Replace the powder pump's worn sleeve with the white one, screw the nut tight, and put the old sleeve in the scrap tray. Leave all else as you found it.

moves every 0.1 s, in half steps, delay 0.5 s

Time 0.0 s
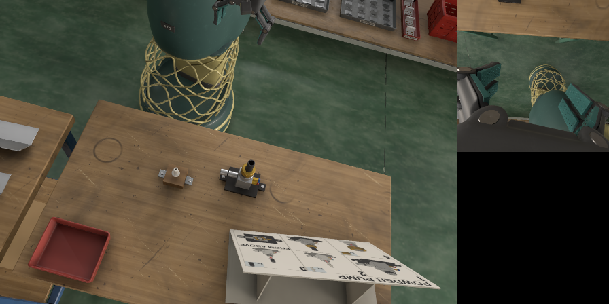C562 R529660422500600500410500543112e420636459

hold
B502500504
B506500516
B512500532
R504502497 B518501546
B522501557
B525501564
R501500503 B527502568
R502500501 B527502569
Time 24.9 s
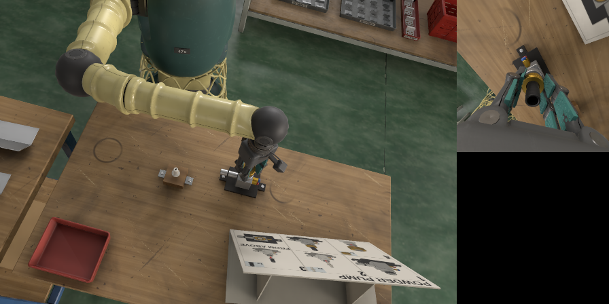C562 R543714346500600500414500448034e432676387

R500500500500546500500
R499500502500582500500
R499498502500598500500
R500498500500600500500
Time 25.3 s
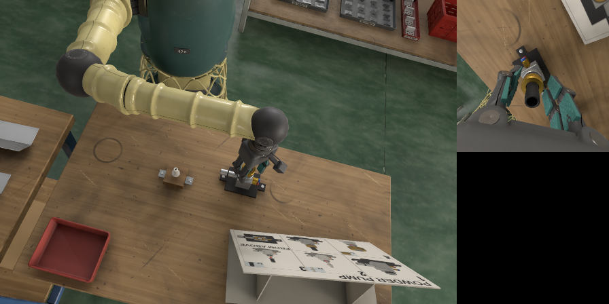C562 R543714346500600500414500449052e432676387

R500500500500602500500
R500500500500604500500
R500498500500604500500
R502498501500604500500
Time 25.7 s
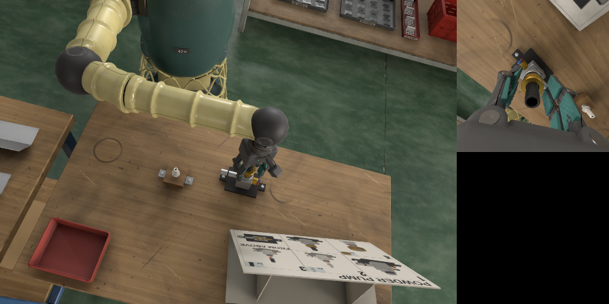C562 R543714346500600500402500480052e432674388

R500500500500606500500
R500500500500606500500
R500498500500606500500
R500498500500604500500
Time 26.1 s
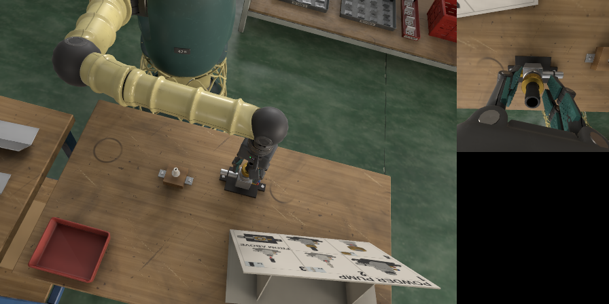C562 R543714346500600500417500555052e432668390

R499498502500604500500
R500500500500606500500
R500500500500604500500
R500500500500604500500
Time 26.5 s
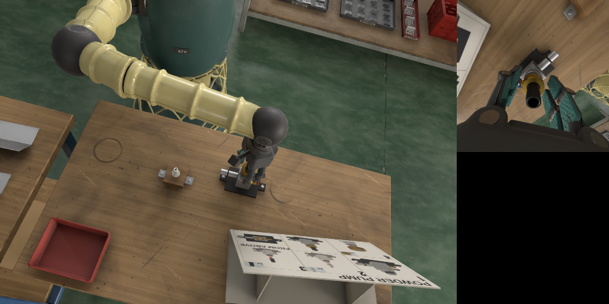C562 R543714346500600500482500598052e433661393

R499498502500604500500
R500498500500606500500
R500498500500606500500
R500498500500604500500
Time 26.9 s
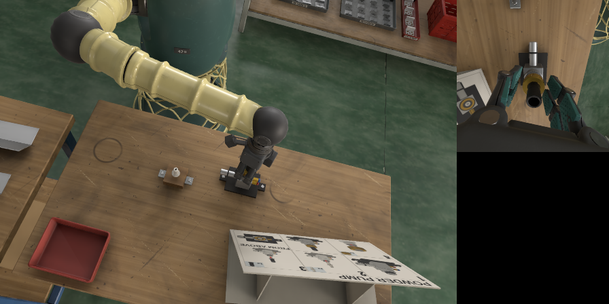C562 R543714346500600500558500581052e434654397

R502500501500604500500
R502500501500606500500
R500498500500606500500
R498498499500604500500
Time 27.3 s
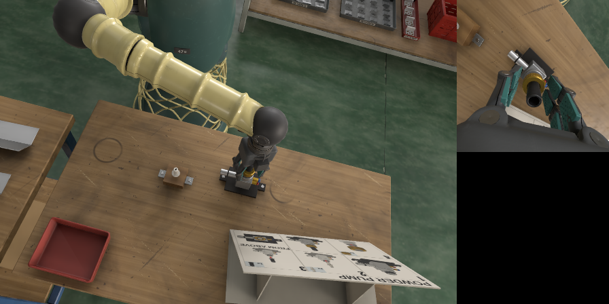C562 R543714346500600500599500514052e437646401

R499500502499604502500
R500498500499600502500
R500498500500564500500
R500498500500524500500
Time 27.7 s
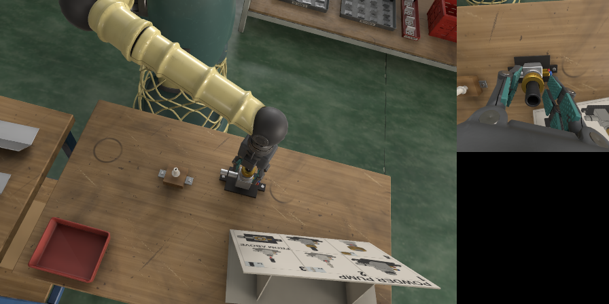C562 R543714346500600500579500438052e441638407

hold
R500500500500498500460
R500500500500498500460
R500500500500500500460
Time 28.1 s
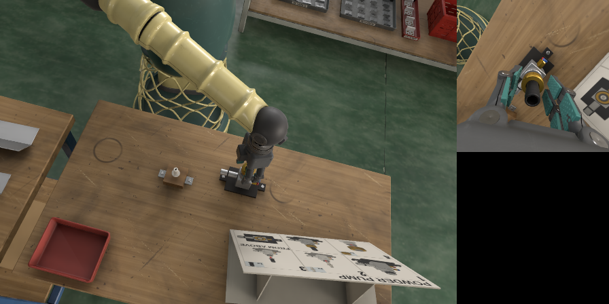C562 R543714346500600500512500401052e448630415

R499500497500500500465
R499500497500494500500
R499500497500460500500
R499500497500418500500
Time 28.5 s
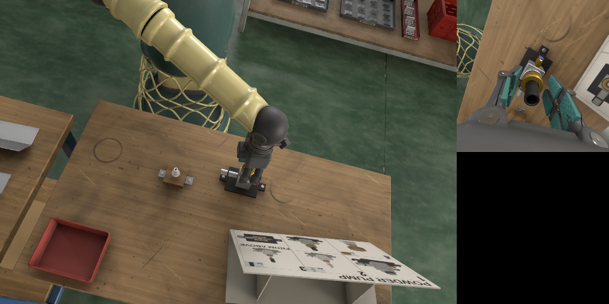C562 R543713346500600500501500400049e449629416

R499500497500398500500
R499500497500394500500
R501500498501394498500
R500500500501394498500
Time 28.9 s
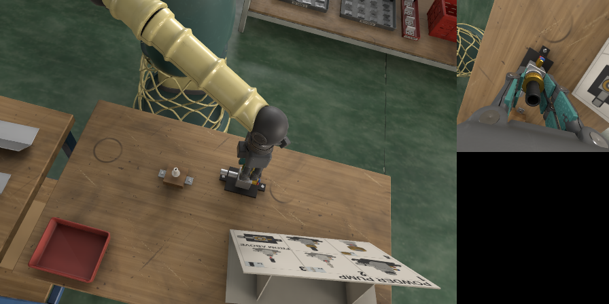C562 R543713346500600500503500400035e449629415

R500500500500394500500
R500500500500394500500
R500500500501394498500
R498500499501396498500
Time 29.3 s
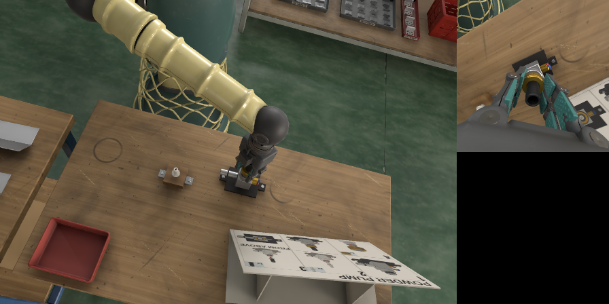C562 R543713346499600500567500425034e443636409

R498500499500394500500
R498500499500394500500
R498500499500394500500
R498500499500396500500
